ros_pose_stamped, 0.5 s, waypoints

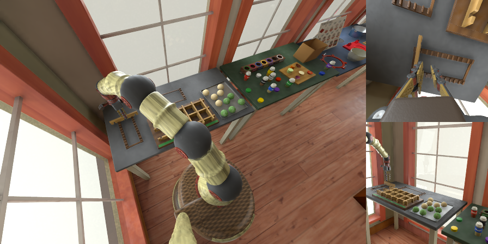R 689 346 909, 0 0 -100, -94 -33 0, 23. Base. Camera 42 170 1726, 46 -20 -87, -39 -92 1
pose: {position: {x: 0.6886, y: 0.3463, z: 0.9087}, orientation: {x: 0.816, y: -0.578, z: 0.000, w: 0.003}}
gripper: {position: 0.0225}
base: {forward: 0.0000, left: 0.0000, turn_left: 0.000}

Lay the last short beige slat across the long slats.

pose: {position: {x: 0.7276, y: 0.3998, z: 0.9067}, orientation: {x: 0.737, y: -0.676, z: 0.000, w: 0.001}}
